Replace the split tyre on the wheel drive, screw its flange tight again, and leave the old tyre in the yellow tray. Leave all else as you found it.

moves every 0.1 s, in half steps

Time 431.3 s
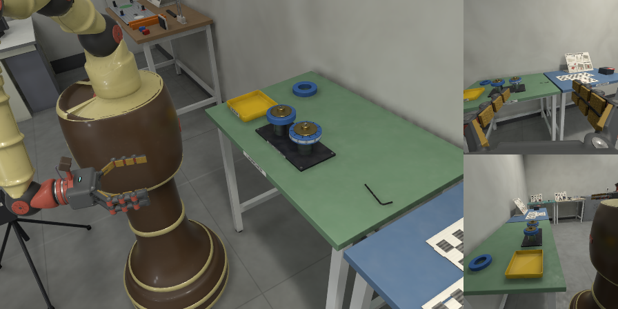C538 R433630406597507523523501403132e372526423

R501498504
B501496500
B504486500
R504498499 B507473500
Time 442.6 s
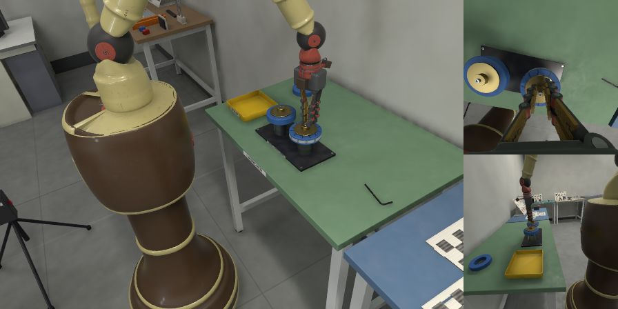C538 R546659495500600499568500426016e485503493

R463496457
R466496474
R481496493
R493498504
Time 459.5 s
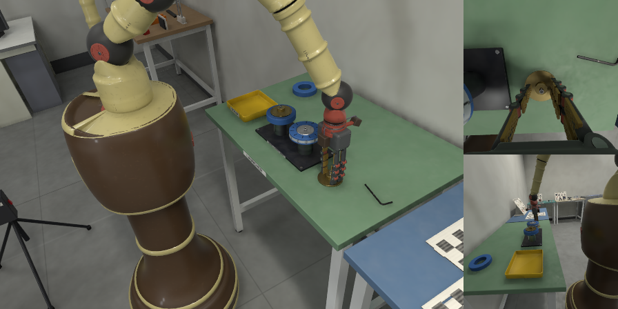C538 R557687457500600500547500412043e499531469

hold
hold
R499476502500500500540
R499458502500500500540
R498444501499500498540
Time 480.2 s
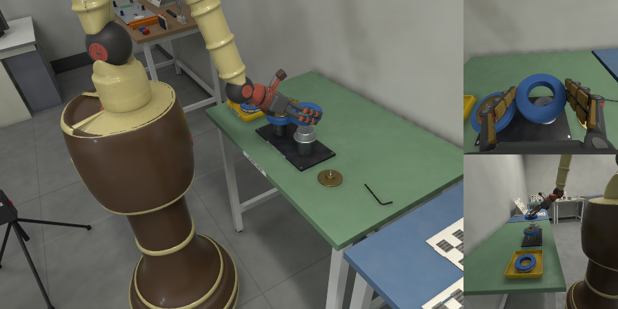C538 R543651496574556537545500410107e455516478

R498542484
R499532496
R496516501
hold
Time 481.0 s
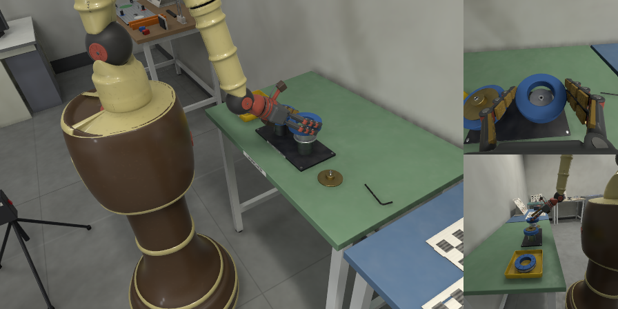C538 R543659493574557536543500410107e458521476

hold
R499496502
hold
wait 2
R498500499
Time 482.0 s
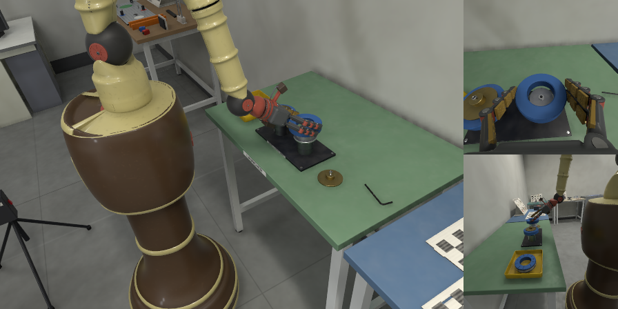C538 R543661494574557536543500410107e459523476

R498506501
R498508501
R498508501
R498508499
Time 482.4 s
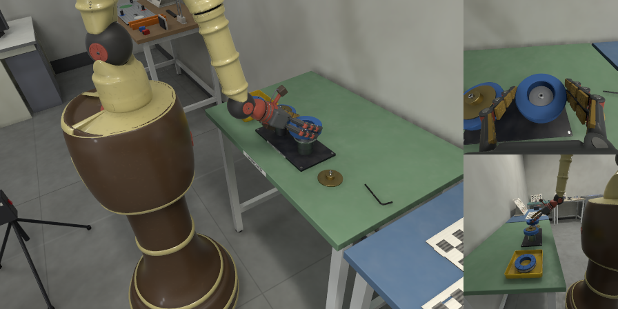C538 R543664494574556536543500410107e460525476

R498506499
R498506501
R496508501
R496508501
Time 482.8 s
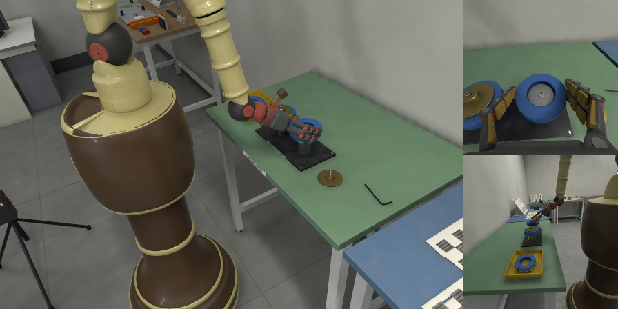C538 R543666494574557536543500410107e461527476

R498508499
R498508499
R498508501
R496506501
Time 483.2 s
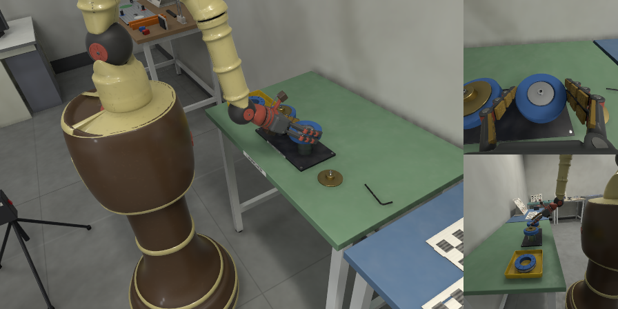C538 R543668494574557536543500410107e462529475

R496506501
R496506501
hold
Re501510502
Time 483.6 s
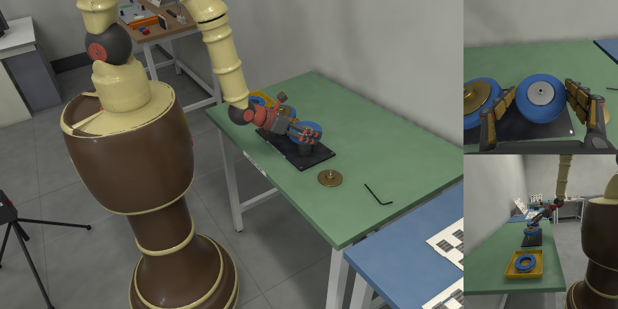C538 R543669494575556536543500410107e463529475

hold
R498498501
hold
hold
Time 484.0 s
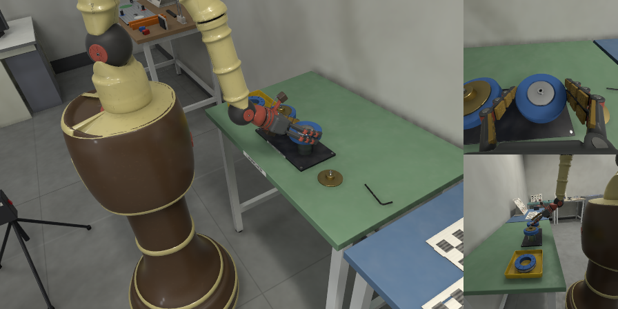C538 R543669494575556536543500410107e462529476

hold
hold
hold
R496498501500500500515
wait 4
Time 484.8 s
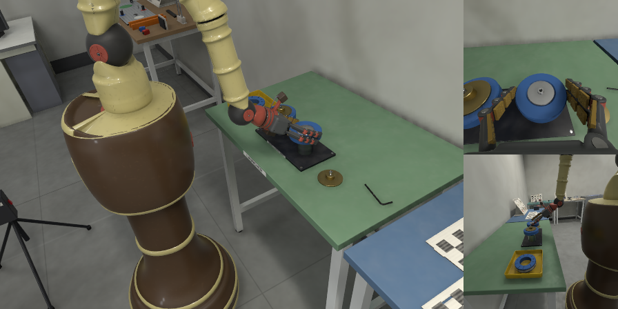C538 R543669494574556536543500410112e462530476

hold
hold
hold
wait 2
R493480498
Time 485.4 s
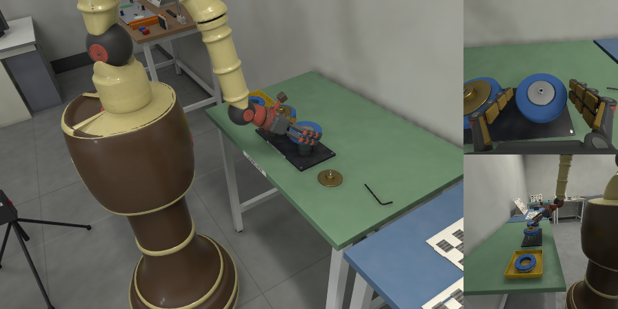C538 R543669494574556536543500410122e462529476

R488464495
R486448494
R485448492499500502500
R498458478493500510500
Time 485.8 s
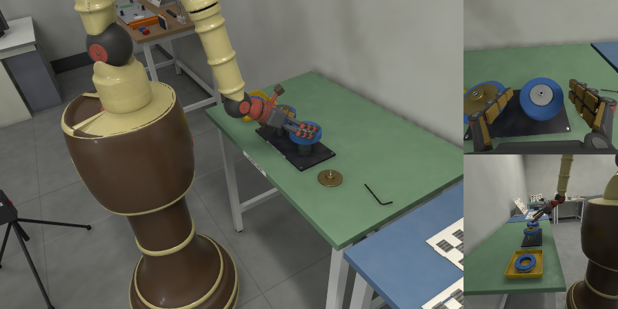C538 R541662493575556535543500410122e457522476

R514476463485500521500
R527492449479500535500
R529500442473500543500
R527498442474502541500
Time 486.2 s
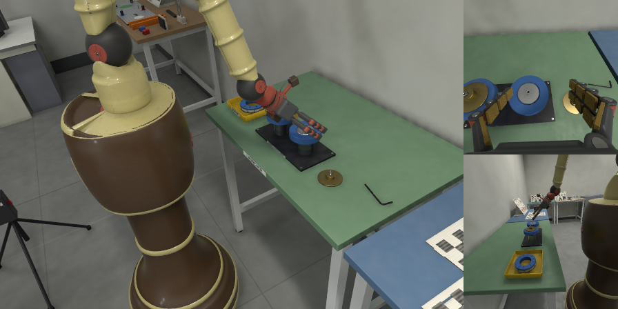C538 R545658483560575527543497410122e459512476

R521498450479502535500
R516498456482500532500
R516498462483498528500
R514500469486500523500
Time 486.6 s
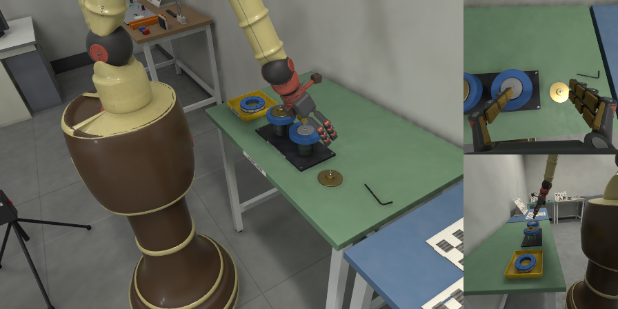C538 R549658475544588517544495410122e472503474

R510500476491500519500
R506500477493500519500
R506500477493498519500
R508502477491498519500
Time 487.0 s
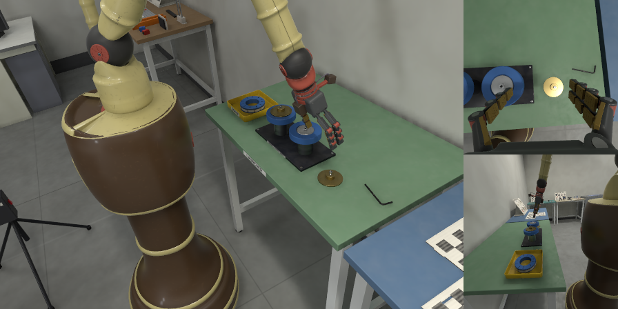C538 R552658469529595511545496411122e481500472

R510502476492500521500
R511502472491500526500
R510502468488500531500
R510506464488498531500
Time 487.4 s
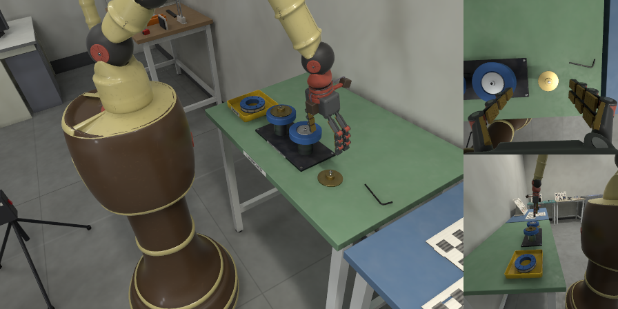C538 R555659464515599506546499411122e486505472

R511514466490498524500
R509528473494500514500
R504554486
R499572496
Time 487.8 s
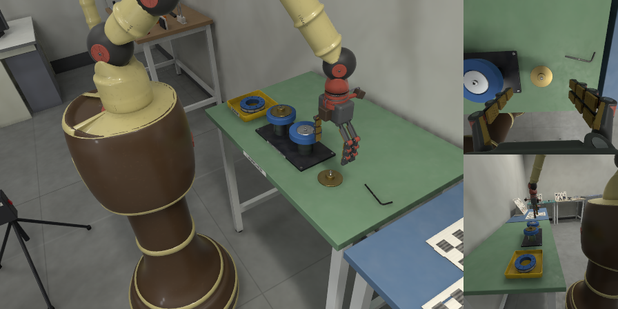C538 R558666457500600501547501412122e493513470

R496564501
R499538502
R499514502
R497502503500500500500
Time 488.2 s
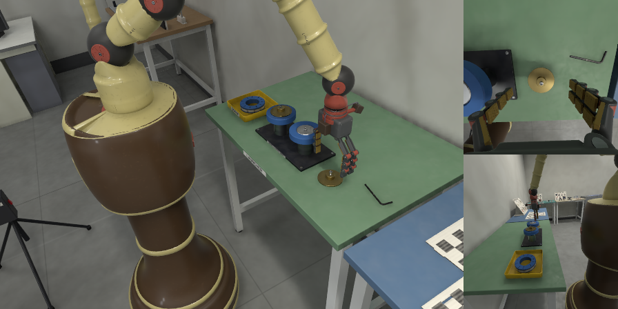C538 R557676457500600500547500412122e497520469

hold
hold
hold
R498500501499500498460
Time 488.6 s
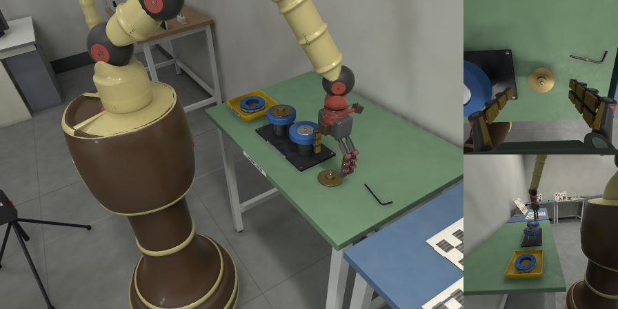C538 R557676457500600501547501412122e497521469

R498514501499500498460
R498528501498500501460
R498540501498500501500
R498540501499500498460
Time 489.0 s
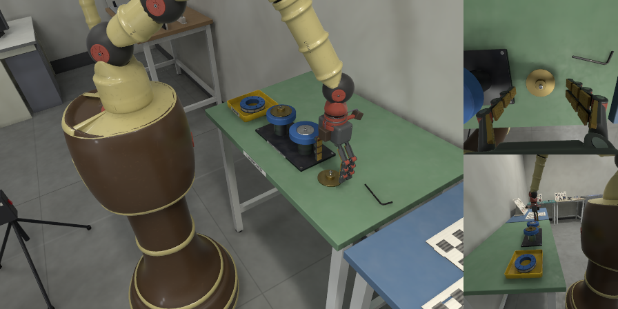C538 R558683457500600500547500412107e499525469

R496534501499500498460
R498520501499500498460
R497510503500500500460
R499500502500500500460
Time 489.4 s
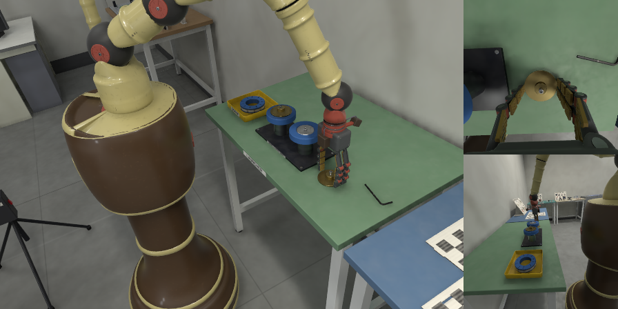C538 R557687457500600500547500412076e501529469

R498496501500500500460
hold
hold
hold
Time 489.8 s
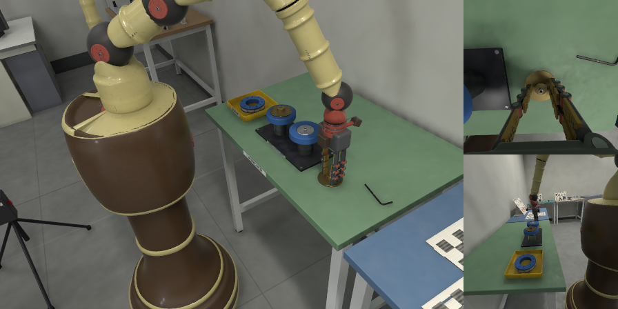C538 R558687457500600500547500412036e501529468

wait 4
R497496503
hold
hold
hold
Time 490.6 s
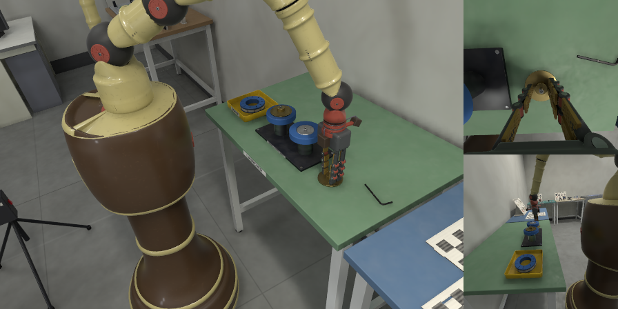C538 R557687457500600500547500412036e501529469

R496496501499500498485
hold
R498496501500500500500
hold
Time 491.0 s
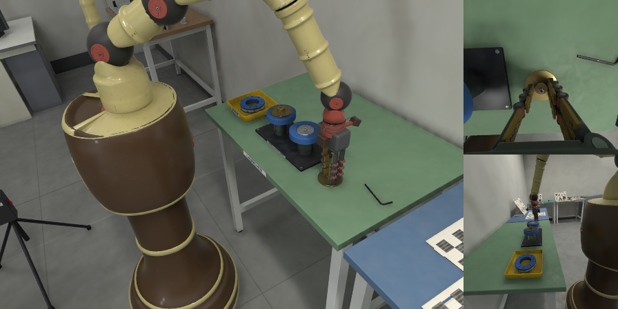C538 R557687457500600500547500412028e501529469

R499496502
hold
hold
hold
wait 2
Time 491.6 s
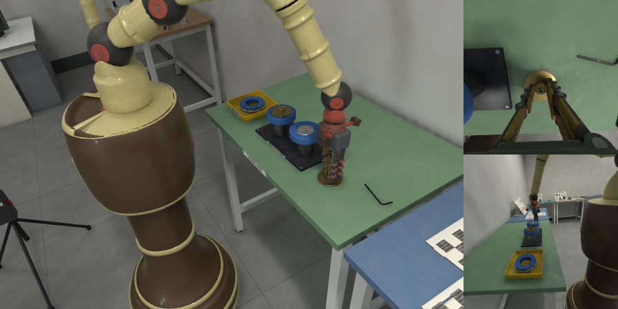C538 R557687457500600500547500412026e501529469

R498482501
R498462501
R498422501
R496390501
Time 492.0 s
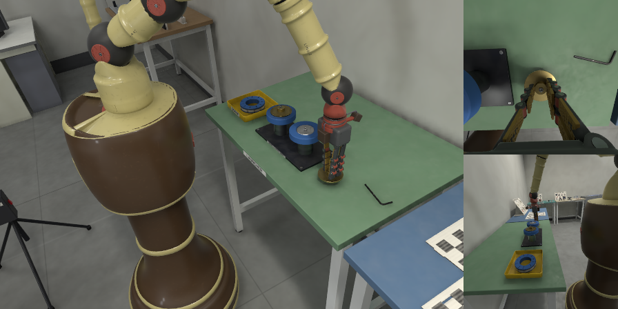C538 R557681457500600500547500412026e499523469

R497378503
R495386506
R494412514
R492434523501498502500
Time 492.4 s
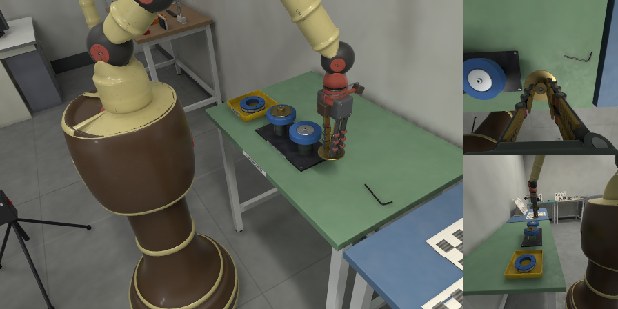C538 R557659458501600500547499412026e489508472

R482458540501492502500
R476470555500488500500
R466482578500484500500
R458492600500482500500
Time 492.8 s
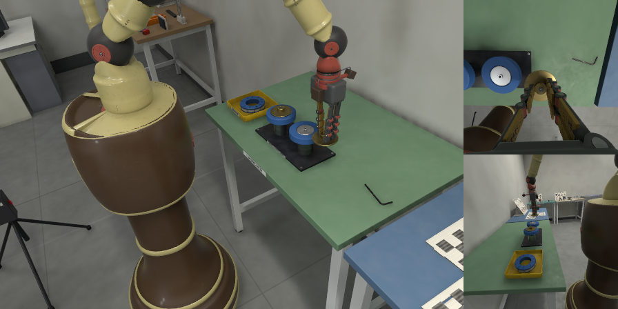C538 R554653466500600500552500415026e485502478

R454496609500480500500
R458498606500480500500
R464504585501484502500
R474510562502488501500
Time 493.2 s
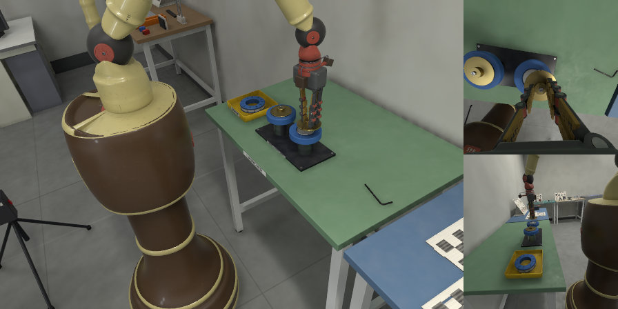C538 R544654490500600499564499423026e482499490

R486514531
R494514508502498499500
R497510497
hold
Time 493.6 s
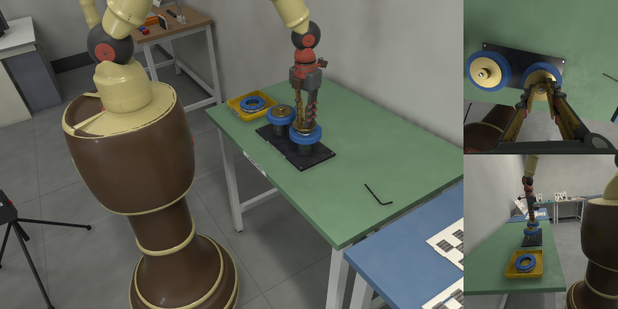C538 R542657494500600500566500425026e484500492

hold
R498494501
hold
R500498500
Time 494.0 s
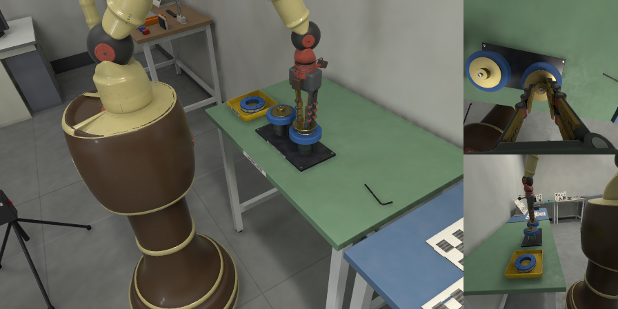C538 R543658494500600500566500425026e484500492

R501502498
R501504498
R499506498
R498506499
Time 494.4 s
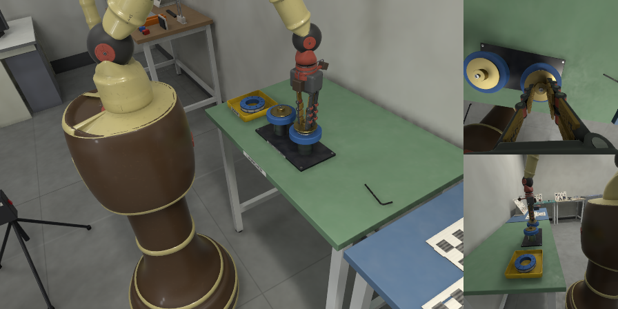C538 R543659493500600500566500425026e485501492

R496506501
R498504501
R498502501
R498502499
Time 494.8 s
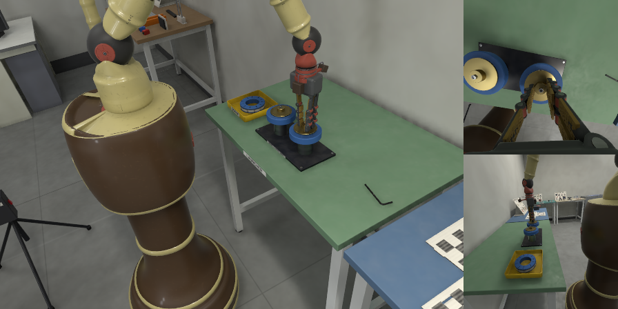C538 R543661493500600500566500425026e486503492

R498502501
hold
R498496501
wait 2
R498498501500500500514
R498498501500500500511
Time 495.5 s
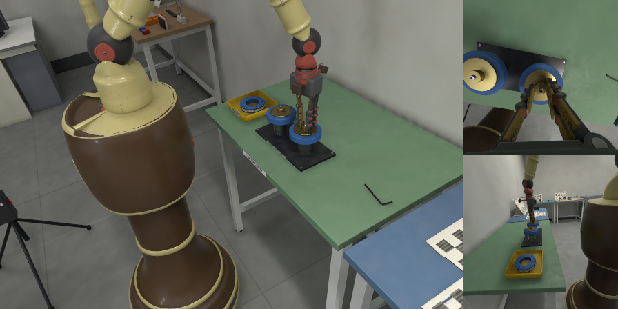C538 R543662493500600500566500425026e487503492

hold
hold
hold
hold
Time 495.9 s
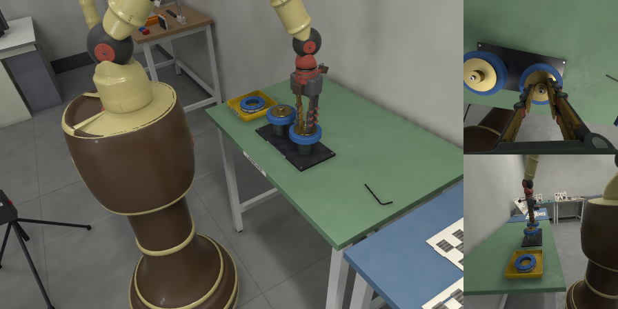C538 R543662493500600500566500425030e487503492

R496496499
hold
hold
hold
hold
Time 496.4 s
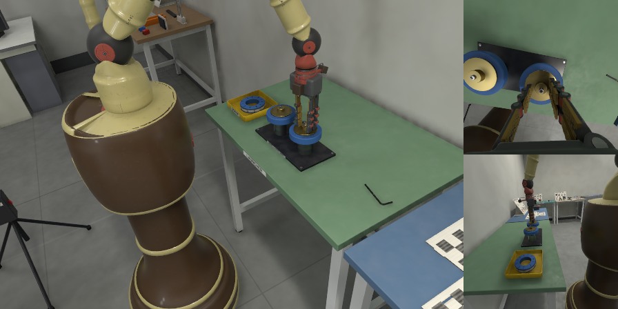C538 R543662493500600500566500425038e486503492

hold
R499498498
hold
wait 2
R509482510
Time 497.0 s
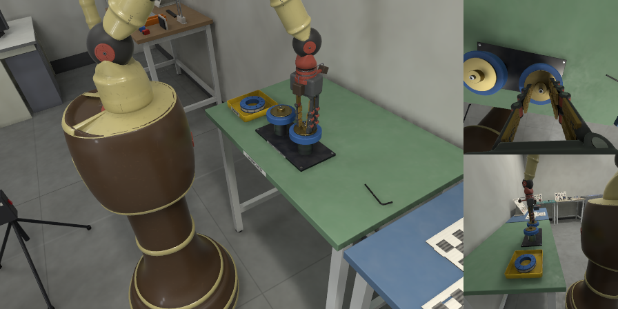C538 R543662493500600500566500425038e487503492

R520470517
R517472516
hold
R498496501
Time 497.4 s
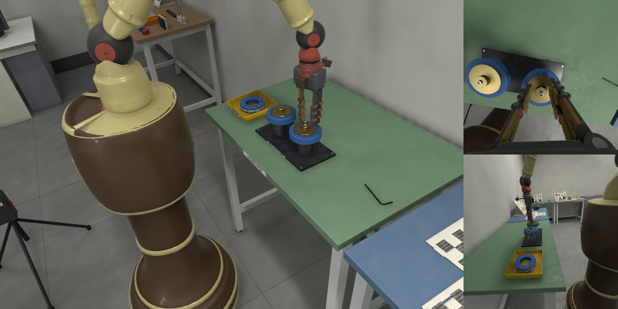C538 R546658496500600500566500425038e486502493

hold
R499496498500500500478
hold
hold
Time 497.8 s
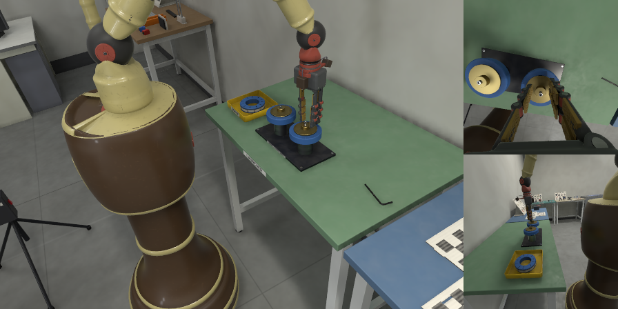C538 R546658496500600500566500425036e486502493

hold
hold
hold
hold
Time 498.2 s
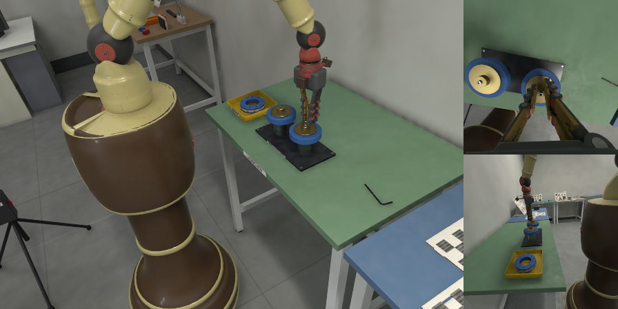C538 R546658496500600500566500425016e486502493

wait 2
R498498499
R498500501
R498500509
R498498513
R483498499
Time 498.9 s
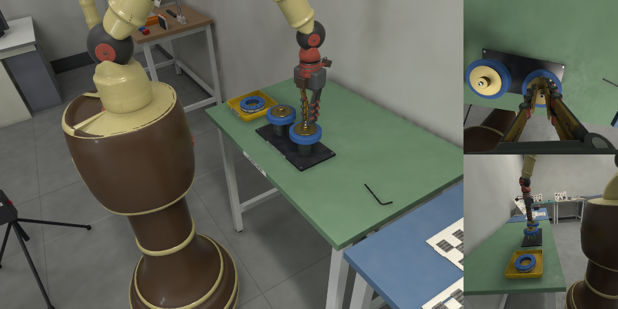C538 R546659497500600500566500425016e486502494

R467498478502502499500
R453498466
R454496463
R484496473
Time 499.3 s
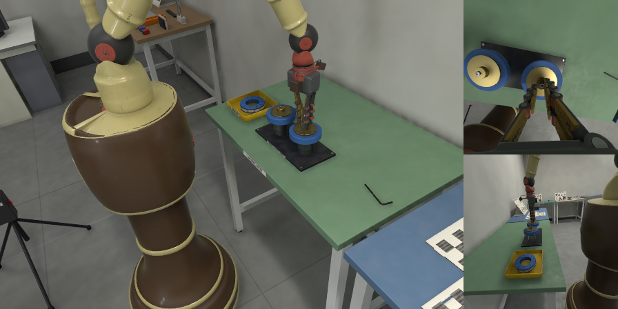C538 R540658492501600501566500424016e483499491

R516498491
R542498515499500502500
R544500531
R534498538
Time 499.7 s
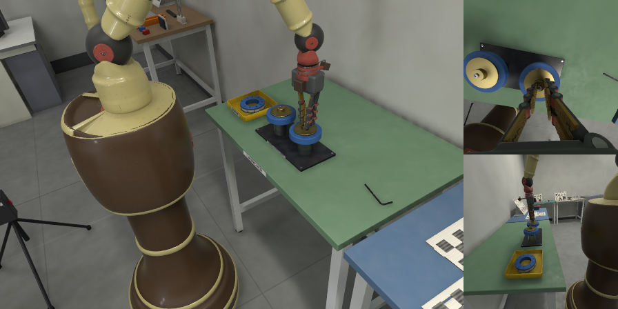C538 R545659493499600500566501425017e486503492

R509496531
R478496504
R461496480
R452496464e496488480
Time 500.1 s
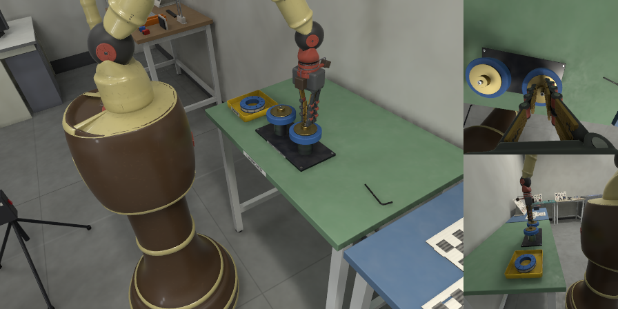C538 R544659495501600500566499425016e485501493

R455496465e501492481
R485496475e509506487
R517500493e518522497
R541500513e524528510
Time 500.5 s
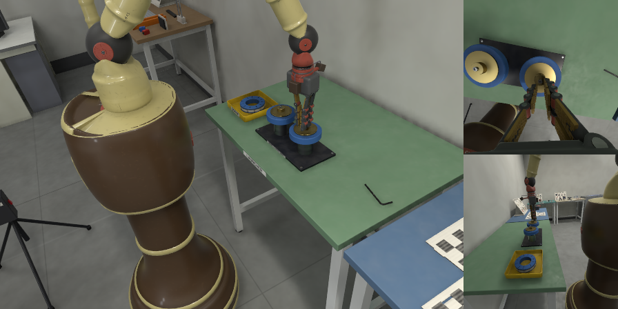C538 R541659491500600500566500425016e485500490

R544498531e524526520
R533496536e515516523
R511496530e505506517
R478496504e497498505
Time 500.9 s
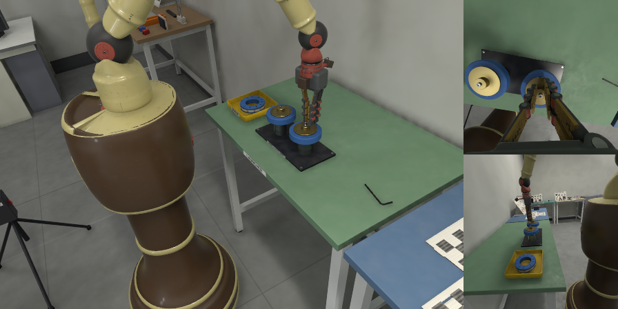C538 R547659497499600500566500425016e487503494

R459496481e493492491
R453496466e493490481
R457496465e494494481
R485496475e504506486
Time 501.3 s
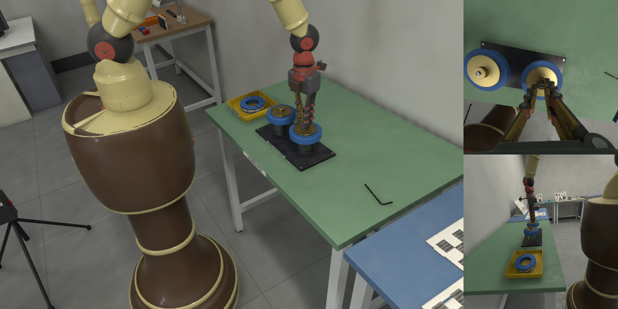C538 R540659492500600500566500425016e484500491

R516496491e516518498
R541496513e524526510
R544498531e524526520
R534496538e515518523
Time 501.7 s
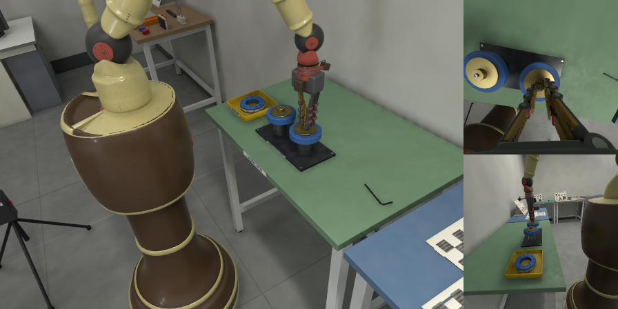C538 R545659493499600500566501425016e486502492

R511496530e506506519
R478498504e497498505
R461494480e493490490
R452496464e493490481
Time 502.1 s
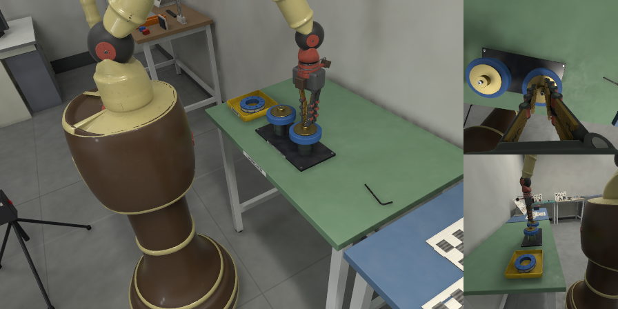C538 R544659495500600500566500425016e485501493

R454498463e496494480
R485498475e505508488
R519498494e516520498
R542498515e524526510
